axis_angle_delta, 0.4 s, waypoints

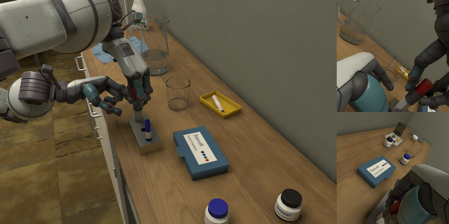R 759 143 118, 1 2 -100, 46 -89 -1, 17, tips 21 39 153, 34 75 154, 9 77 154. L 713 170 78, 78 -50 -38, -54 -84 0, 27, tips 22 -25 153, 22 -91 154, 9 -54 93. Base. Camera 797 -548 556, 6 81 -58, 100 -9 -2

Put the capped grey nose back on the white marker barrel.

right position: 0.0 -0.1 -0.3; rotation: -0.01 0.01 -1.00 56.2; gripper: 0.2; thumb: 0.1 1.5 -0.4; index: -0.1 -0.6 -0.2; middle: -0.1 -0.7 -0.3
left position: 0.0 0.0 0.0; rotation: 0.77 0.00 -0.64 0.8; gripper: 2.7; thumb: 0.1 0.0 0.0; index: 0.0 0.0 0.0; middle: 0.0 0.0 0.0
base: 0.1 0.0 0.0
